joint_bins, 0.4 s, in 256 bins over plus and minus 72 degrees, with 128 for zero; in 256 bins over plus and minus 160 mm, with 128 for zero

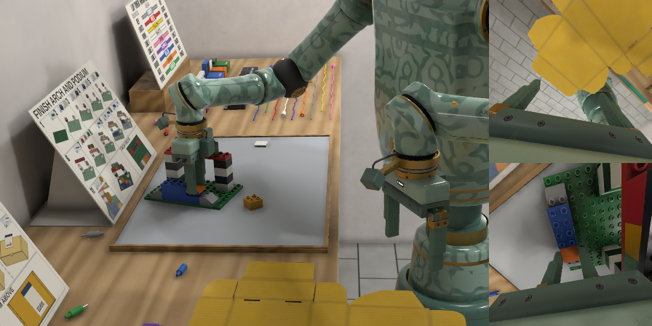R joints 32 33 -27 89 83 -124 111, 471 -307 56, 1 0 -100, -71 -70 -1, 31. L joints 44 75 -54 133 105 -106 88, 318 320 168, 0 0 -100, -1 -100 0, 110. Torso joints 386. Base. Camera 905 1207 736, -32 -87 -37, -93 36 -6

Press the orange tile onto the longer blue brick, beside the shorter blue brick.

128 127 128 126 126 131 125 0 128 128 128 128 128 128 128 255 128 128 128 128
